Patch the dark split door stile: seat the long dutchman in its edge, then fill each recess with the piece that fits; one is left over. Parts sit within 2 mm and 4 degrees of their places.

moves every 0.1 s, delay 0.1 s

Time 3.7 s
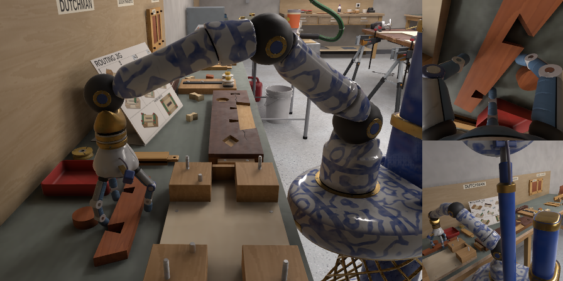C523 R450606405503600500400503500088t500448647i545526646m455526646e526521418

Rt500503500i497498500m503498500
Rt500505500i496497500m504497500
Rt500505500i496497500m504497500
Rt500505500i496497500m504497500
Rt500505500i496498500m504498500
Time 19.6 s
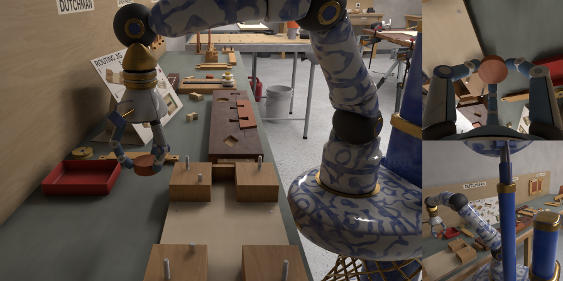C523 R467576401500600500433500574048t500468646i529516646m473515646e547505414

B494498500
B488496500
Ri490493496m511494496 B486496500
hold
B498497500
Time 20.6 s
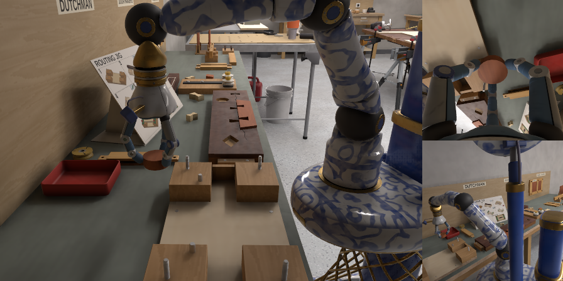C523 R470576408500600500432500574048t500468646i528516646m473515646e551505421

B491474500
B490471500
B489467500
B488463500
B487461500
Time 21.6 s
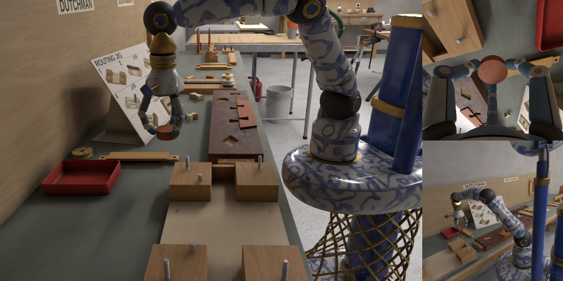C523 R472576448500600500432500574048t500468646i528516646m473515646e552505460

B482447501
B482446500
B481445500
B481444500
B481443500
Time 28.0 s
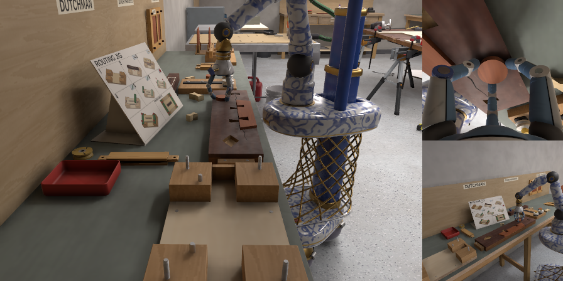C523 R510597587499600500454500589051t500466646i530517646m471516647e579493606

hold
hold
Rt500501500m499501500
hold
Rm499501500
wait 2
R500492500t500504500i495498500m505498500
R500483502t500510500i491495500m510495500
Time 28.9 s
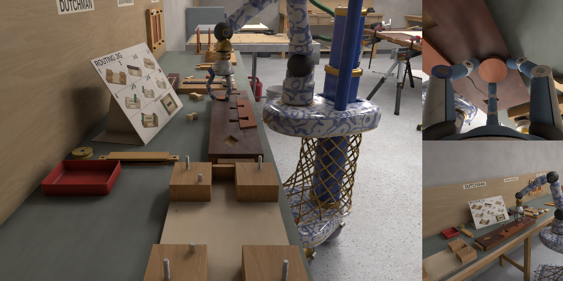C523 R510597587499600500454500589054t500465646i531518646m469517646e579493606

R497476510t500510500i490494500
R494474520501501500500t500503500i496498499m504498499
R489476535t500500501i499499500m501499500
R485478548500501500500t500500501i499500500m501499500
R482483559500501500500t500505499i495497499m505497499
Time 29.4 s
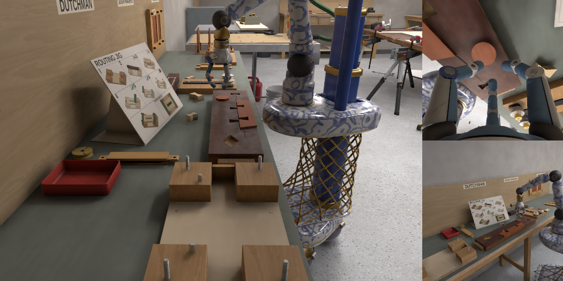C523 R508585596499600500455499589036t500473646i523513646m478513646e582491612

R481486563500502500500t500503499i499499500m501499500
R481490563t500503499i498499499m502499499
R481493564501502500500t500499501i500500501m499501501
R480494565
R480495565501502500500e465512496
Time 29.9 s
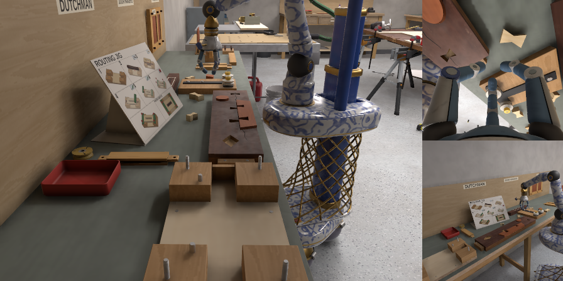C523 R498578629499600499458501591030t500477646i521512646m480511646e575492616

R480496565501502500500
R481498564501502500500
R481499566501502500500
R480500566501502500500
R480502566501502500500
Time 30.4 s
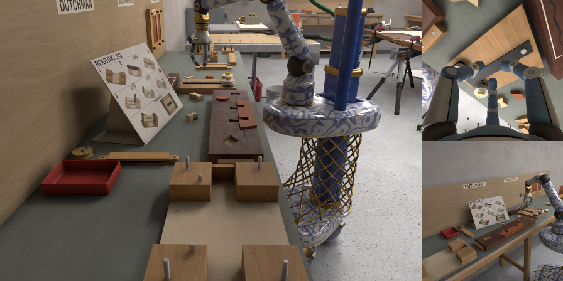C523 R487576667501600499461501592032t500476647i521512647m479512647e550503622

R480505566501502501500
R481509564501502501500
R482512561
R484517554500502501500
R486521546500502501500
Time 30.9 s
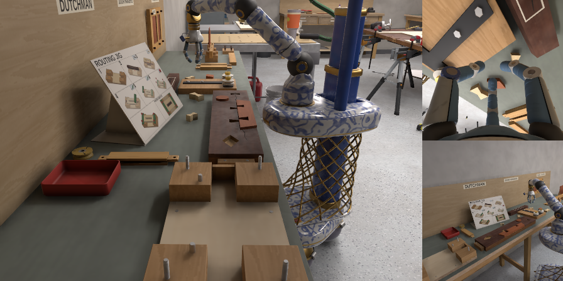C523 R478580698501600500463501593032t500476647i521512647m479512647e535517641

R488525535501502501500
R491528526
R494528514
R497524507
R498515501
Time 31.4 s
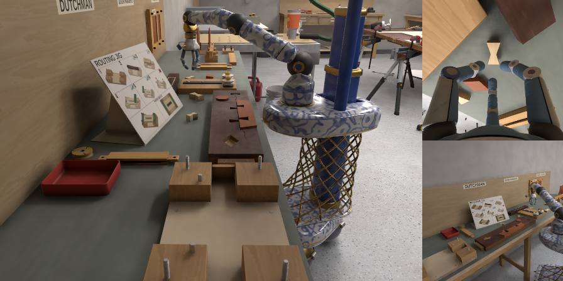C523 R474593716501600499466501594032t500476647i521512647m479512647e529533657

R499506500
hold
hold
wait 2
R501509499
R502517498
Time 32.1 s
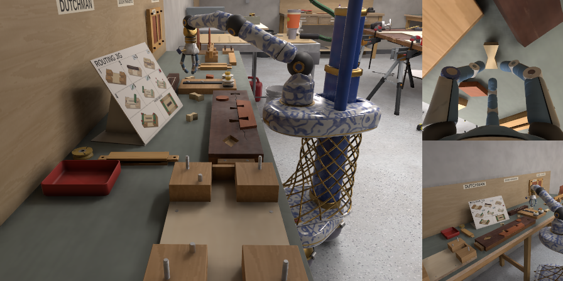C523 R473597716500600500466500594032t500476647i521512647m479512647e529534657

R501518499
R501513500
R500508500
hold
R500500500
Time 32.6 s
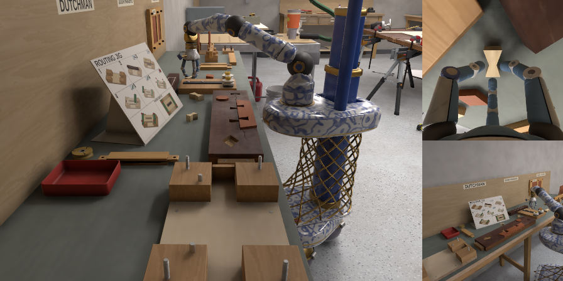C523 R473605716501600500466500594032t500476647i521512647m479512647e528535656

Rt500504500i497499500m503498500
Rt500506500i495497500m505497500
Rt500506500
Rt500506500i495497500m505497500
Rt500506500i495497500m505497500
Rt500504500i498499500m505497500
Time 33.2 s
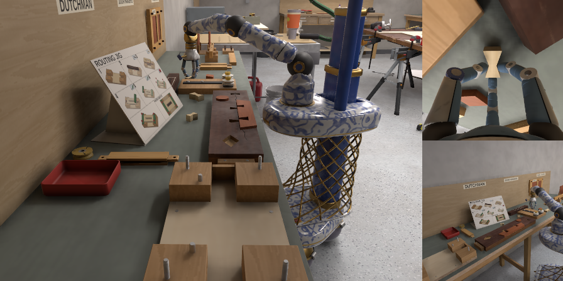C523 R473605716500600500466500594019t500483647i516509647m484509647e528535656

Rt500503498i497498498m503498498
Rt500506497i493495496m507496496
Rt500507496i490494495m508495495
Ri491495496
hold
hold
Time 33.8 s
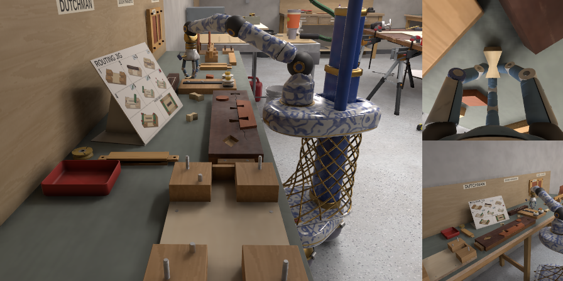C523 R473605716500600500466500594017t500484647i515509647m486508647e528535656

R500492500i492494496
R500482499
R501473496500497499500
R503468491500493499500e504488493
R505467483500489500500e506480484
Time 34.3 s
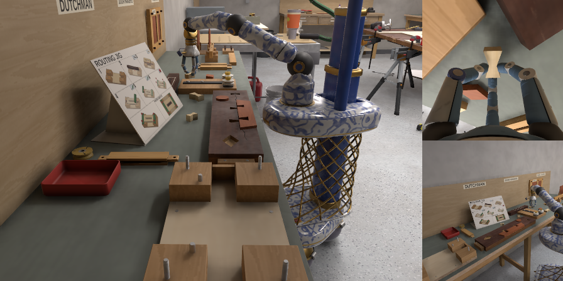C523 R474598715501600500464500593017t500484647i515509647m486508647e529533656

R507469474499486500500
R510472466499484499500
R512475460500483499500t500508497i491494495m509496496
R514478451500481500500t500509496i490493494m510495495
R516481445500479500500i488493494
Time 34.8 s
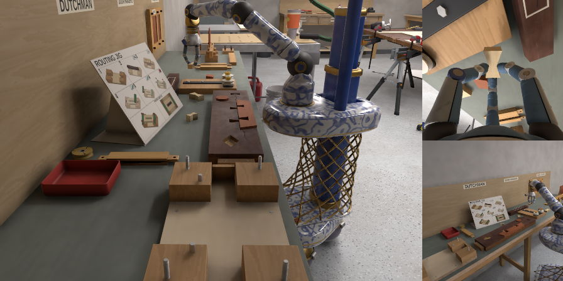C523 R478582700501600500441500581016t500484647i515509647m486508647e535518642

R517484441499477499500t500509496m511494494
R518487438499476499500
R518490437500475499500i489492494
R518492437500475499500
R518493436499474498500
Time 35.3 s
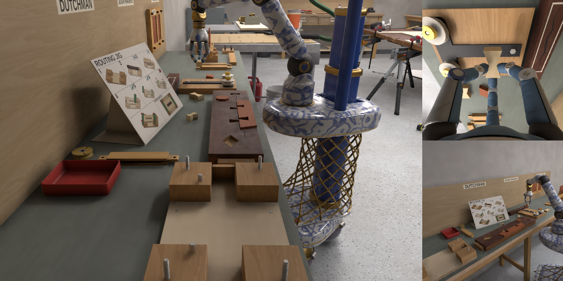C523 R488574666500600501411500546016t500484647i515508647m486508646e559498623

R518495436499473499500
R518497435499472499500
R519497436499473499500
R519498436499473499500
R519499435499473499500
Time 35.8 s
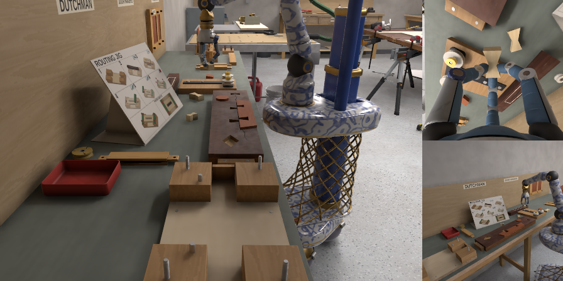C523 R496572635501600500400501503016t500484647i515508647m487508646e574492620

R518500436499474499500
R518501436499475499500
R518503437499476499500
R518504437499476500500
R518506437498477500500m510494495
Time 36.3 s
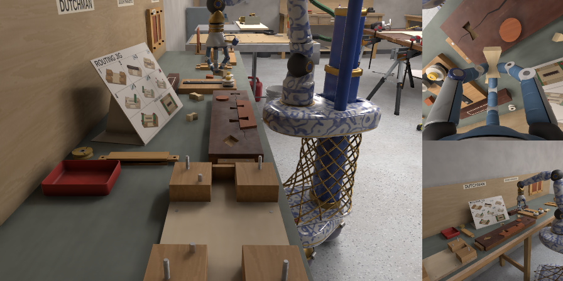C523 R507573598502600501412502452016t500484647i515508647m487508646e582490617

R519508437498479499500
R517512439499481499500
R515515445499482500500
R513519455499484500500e494505479
R510522466499487500500
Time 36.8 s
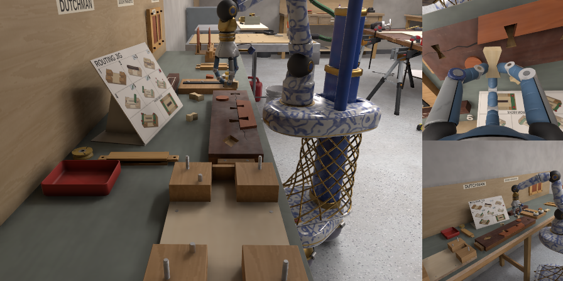C523 R516579566502600501436502424016t500484647i515508647m487508646e579492608

R506522479499490500500
R503520490499494500500
R501513497499497500500
hold
R500501500
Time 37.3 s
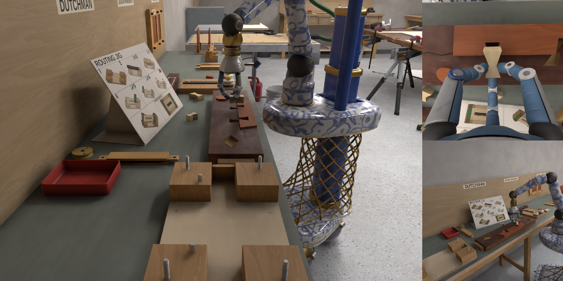C523 R518589558502600500446501416016t500484647i515508647m487508646e577494603

hold
hold
hold
hold
R501501501
R501503501500501500500
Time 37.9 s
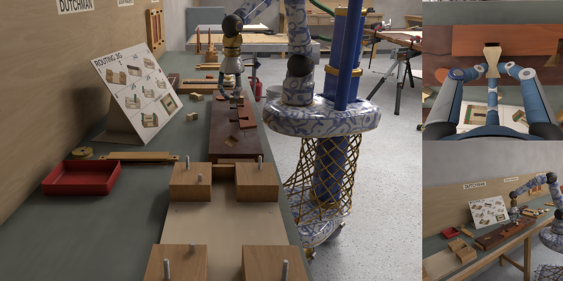C523 R518589558502600500446501416016t500484647i515508647m487508646e577494603

R502503501
R502504501500501499500
R501504500
R500504500m509493495
R500504500
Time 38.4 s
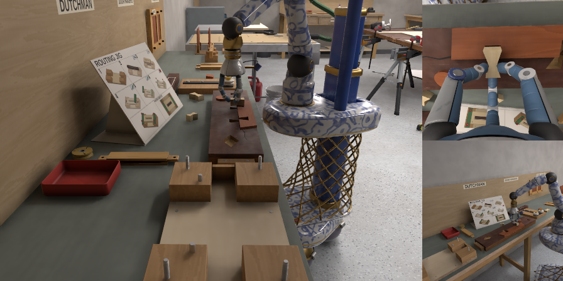C523 R519591559503600500445502416016t500484647i515508647m487508646e576494603

R500503500
R500504500
R500504500t501508496i490494495m508495496
R500505500t501507497i492495496m506496497
R500505500
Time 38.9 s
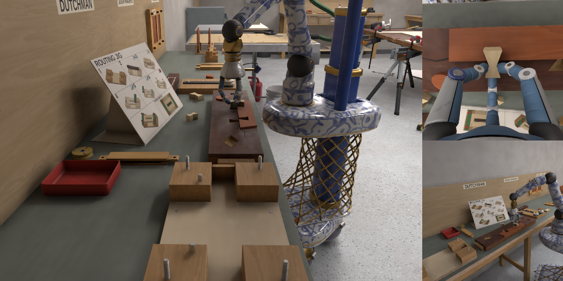C523 R519593559503600500445502416016t500484647i515509647m486508646e576495602

R500504500
R500504501
R500505501
R500505500t500505498i494495497m505497498
Rt500502499i498498499m501499499
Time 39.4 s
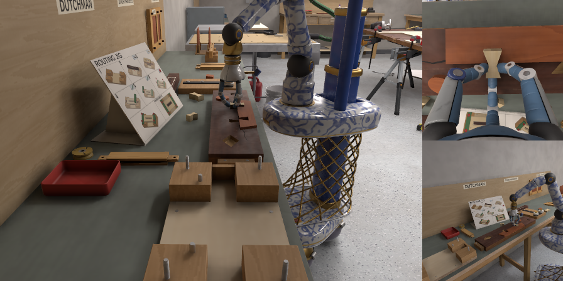C523 R519596559503600500445502416016t500484647i515509647m486508646e575495602

Rt500499500i501500500m499500500
Rt500498500i501501500m499500500
Rt500498500i501501500m498501500
Rt500497500i502501500m498501500
Rt500496500i503501500m497501500
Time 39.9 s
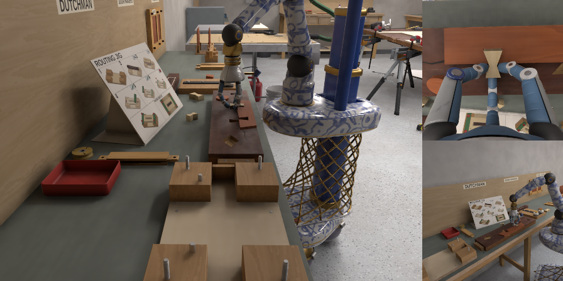C523 R518596559503600500445501416020t500483647i516510647m484509647e575495601

Rm498501500
Rt500495501
Rt500495501
Ri502500500
hold
Rt500495502i501500500
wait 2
Ri499500500
R501496501t500489502i505502500m495503500
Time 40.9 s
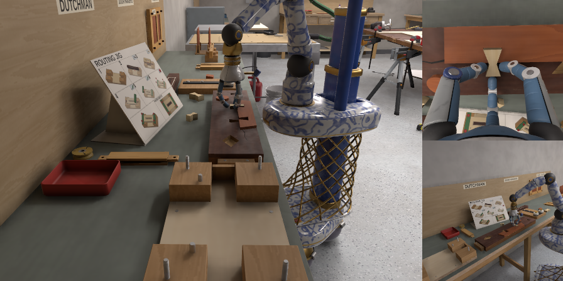C523 R518596558503600500445501416026t500480646i519511647m482510647e575495601

R501488501t500487502i504502500
R497483508500502500500t500488501
R490483519500504500500t500496500
R480487534500508500500t500504499
R472491547500512501500t500506499
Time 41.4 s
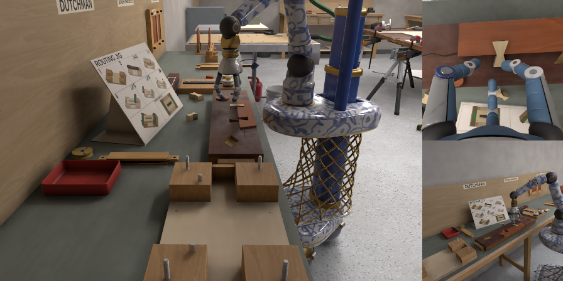C523 R516589564503600500442501419040t500468648i523513647m477513647e576494604

R468495556501516501500
R467498558501518500500
R467501559501520500500
R467503559501521501500
R466504559501521501500
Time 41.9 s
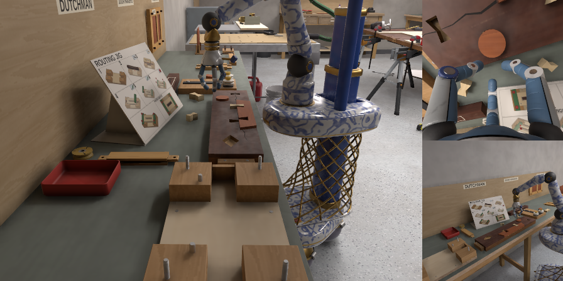C523 R499588594502600499419501441037t500473647i523513647m477513647e572494610

R466504558501520501500
R467507557501519501500e472512501
R470511554501516501500
R476514542501512501500
R484516527501508501500
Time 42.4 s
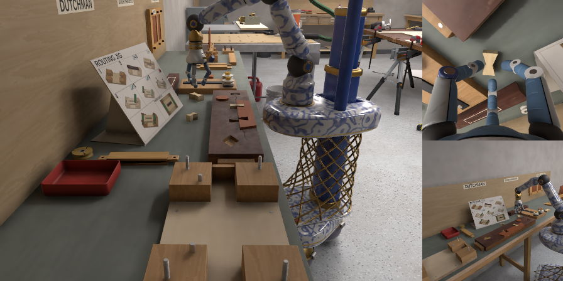C523 R481593626502600500404501473037t500473647i523513647m477513647e555501613

R493513513501504501500
R498508504500502501500
hold
hold
hold
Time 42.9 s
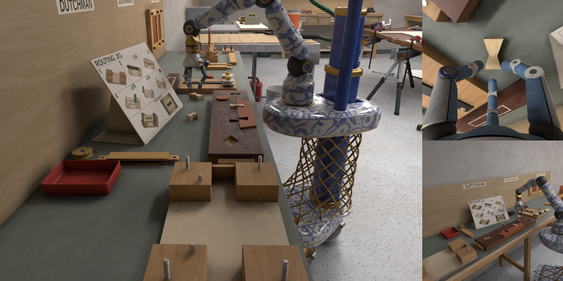C523 R479597629501600500403501477037t500473647i523513647m477513647e552502613

hold
R500509500
R500518499
R500518499501501500500
R500513500
R501507500500500500500
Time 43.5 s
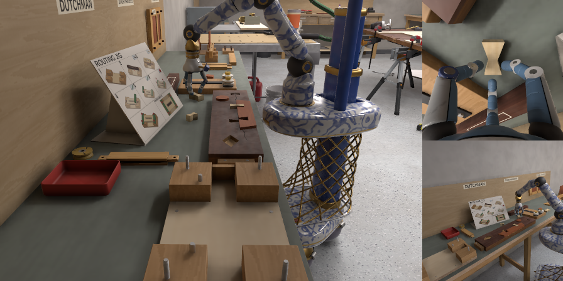C523 R479603629501600501402501478037t500473647i523513647m477513647e550504612

R500503500
hold
Rt500503500i497498500m503499500
Rt500505500i495497500m505498500
Rt500505500m505497500
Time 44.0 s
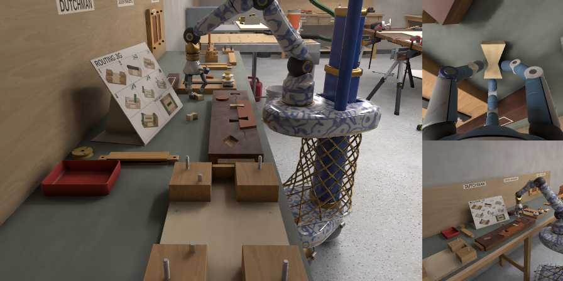C523 R479605629501600500403501478032t500476647i521512647m479512647e549504612

Rt500505500i495497500m505497500
Rt500505500i495497500m505497500
Rt500505500i495497500m505497500
Rt500502499i497499499m502499499
Rt500505497i493496496m506496496
Rt500508496i489494494m510494494
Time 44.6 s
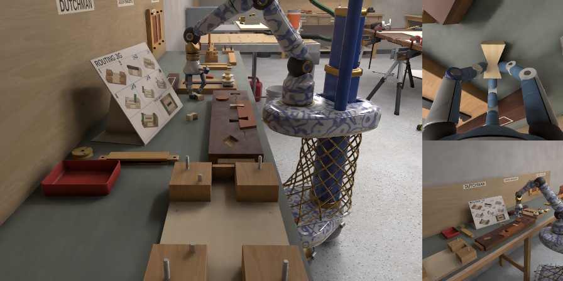C523 R479604629501600500403501478023t500480647i517510648m483510648e549504612

Rt500509496i488493494m512493494
Ri489493494
Rt500507497i491494495m509495496
Rt500506498i493495496m507496497
hold
hold
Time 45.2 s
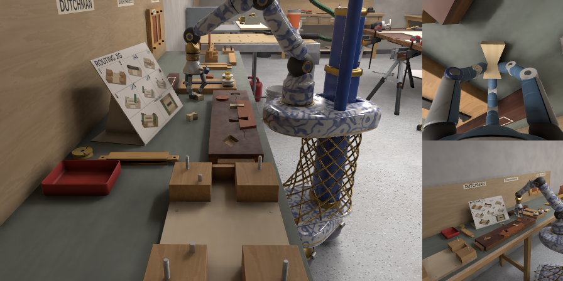C523 R479605629501600500403501478022t500480647i516509647m484509646e549504612

R500492500
R501483498
R503477492500498500500
R506474483500495500500
R511474469500493500500
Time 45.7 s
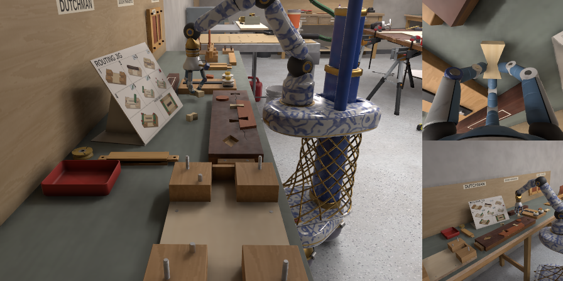C523 R480599627500600500403501477022t500480647i516509647m484509646e552502612

R516475456500491499500
R520480447500490499500
R521484443500488499500t500507497i491494496m508496496
R521487441500487500500i493495496m507496497
R522489439499486500500i492495496m508496496
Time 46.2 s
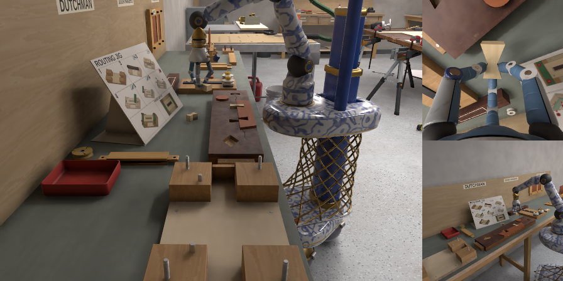C523 R489586601501600501409501458022t500480647i516509647m484509646e566496608

R523492439499485499500i491494496
R522493439499485499500t500508497m509495496
R521494439500485499500i489493495
R522495438500485499500t500509496i489493494m510494495e504504480
R522497439499486499500t500507497i490494495m508495496e503506478
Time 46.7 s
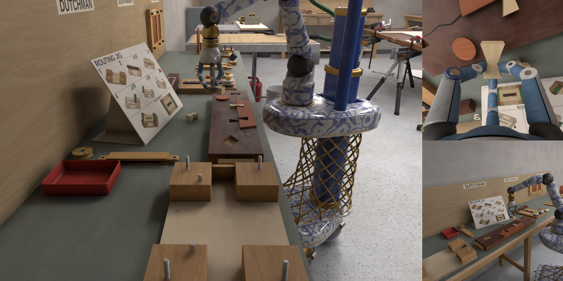C523 R501582568501600502424502435021t500481647i516509647m484509646e570497601

R522498440499487499500t500508496m509494495
R522500439499487500500t500509496i489493494m510494495
R522502440499488500500
R520507445499489499500
R517511453499491499500
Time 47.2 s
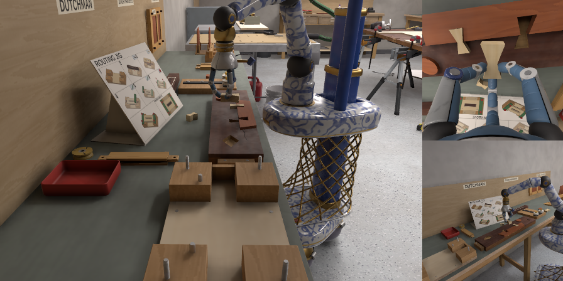C523 R512582535501600502442502419021t500481646i516509646m484509646e569503587

R511515469499494500500
R507516483499496500500
R502510494499498500500
R500505499
hold
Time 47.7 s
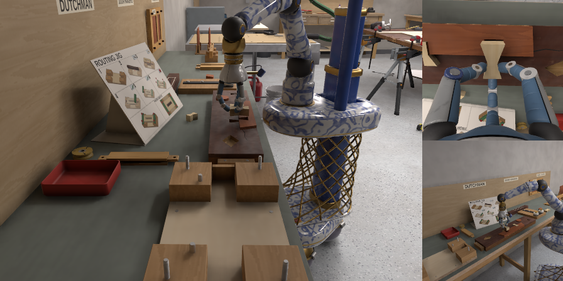C523 R516589523502600501449502414021t500481646i516509646m484509646e568507582

hold
hold
R500500500
R500502500
R500503500
R500504500500501500500
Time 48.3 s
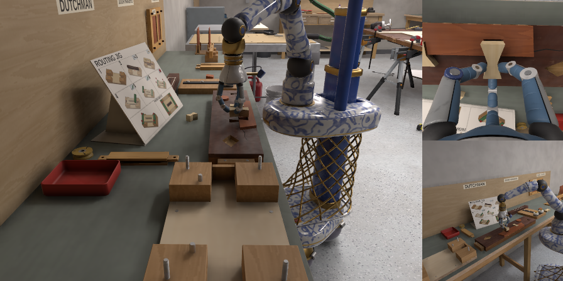C523 R516589523502600501449502414021t500481646i516509646m484509646e568507582

R500504500
R500504500
R500503500
R500503500
R500504500
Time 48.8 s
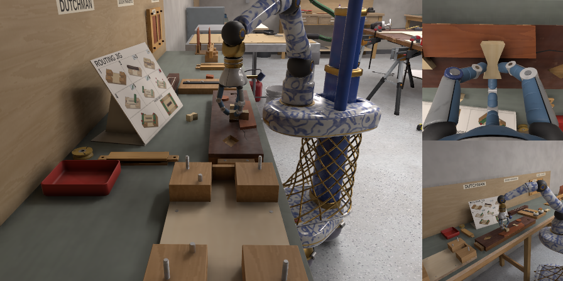C523 R516592523502600501448502415021t500481646i516509646m484509646e568507581

R500504500
R500504501
R500504501
R500504500
R500505500
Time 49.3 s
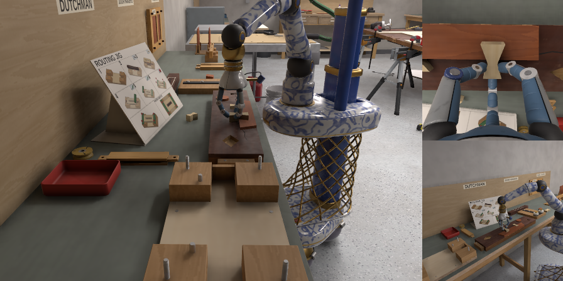C523 R516594523502600501448502414021t500481646i516509646m484509646e567507581

R500505500
R500505500
R500503500t500505498i495496497m505497498
Rt500501500i499500500m501500500
Rt500499500i501500500m499500500
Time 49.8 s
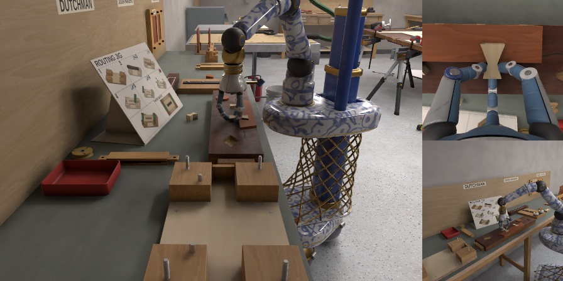C523 R516596523502600501448502414022t500480646i517509647m484509646e567508580

Rt500498500i501501500m499501500
Rt500498500i502501500m498501500
Rt500498500
hold
hold
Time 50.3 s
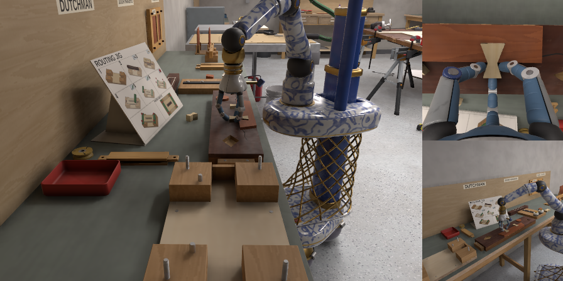C523 R516596523502600501448502414027t500478647i519511647m482511647e567508580

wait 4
R500492500t500502500i499499500m501499500
R499484502500499500500
R490481509500495500500i500500499
R478483518500489501500m499500500
R464489528499481501500i501501500
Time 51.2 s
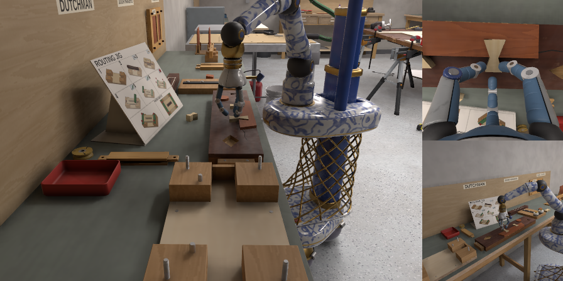C523 R515591525502600501451502413026t500479647i518510647m482510647e567507582

R454495536499475500500t500499500m499501500
R448500541500470500500
R449504540500468501500
R453509538500469501500
R458514534500472501500e476512509
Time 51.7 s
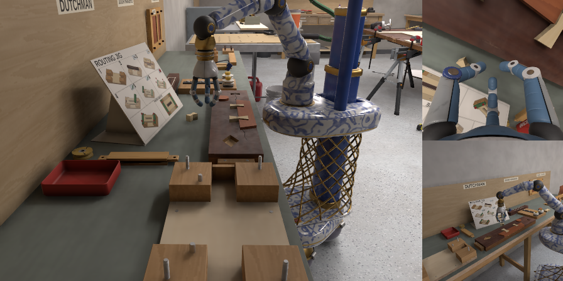C523 R489589545501600500502500400028t500478647i519511647m481511647e552510591

R471517523500480501500
R484517513500489501500
R494512505500495501500
R499506501
hold
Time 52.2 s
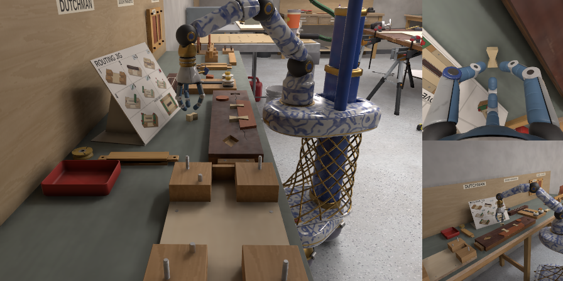C523 R478597555501600500527500404028t500478647i519511647m481511647e546513593

R500500500
hold
hold
R501509500
R500517500
R500518500
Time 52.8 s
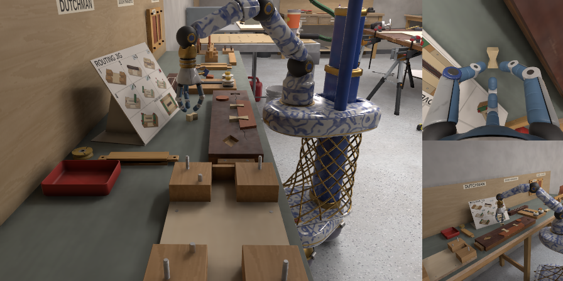C523 R478599555500600500527500404028t500478647i519511647m481511647e546514593

R500514500
R500507500
R500502500
hold
Rt500505500i496497500m505497500
